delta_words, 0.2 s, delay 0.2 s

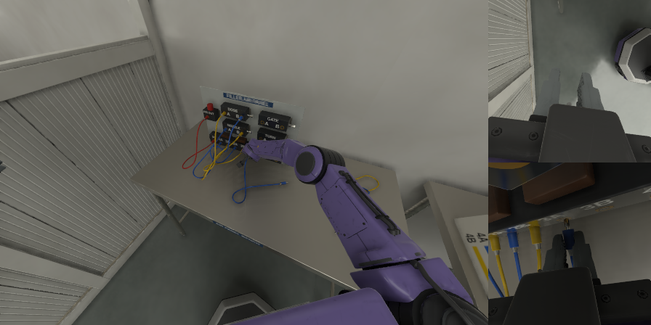R 30 624 660, -9 78 62, 82 41 -39, 13. L -648 310 286, 15 96 23, 83 0 -56, 25. Base. Head -11 46. Camera 692, 0 72 70, 100 0 0

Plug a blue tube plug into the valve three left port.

R left 1 up 1 away 1 tipaway 0 close 13 L right 0 B500500500 E500500
